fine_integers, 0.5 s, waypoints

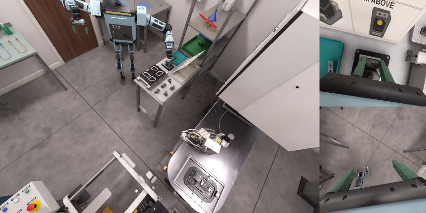R 278 -396 314, 28 0 -96, -1 -100 0, 110. L 406 638 37, 25 24 -94, 70 -72 0, 37. Base. Camera 1675 254 1337, -45 14 -88, 5 99 14
27751,-39594,31410,31083,-111,4520,11000,40637,63811,3711,-27490,-11131,-5027,3708,0,0,0

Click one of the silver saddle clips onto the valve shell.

27859,-39402,31437,31077,-95,4516,11000,40602,63833,3678,-27624,-11190,-4889,2711,15,-23,-5
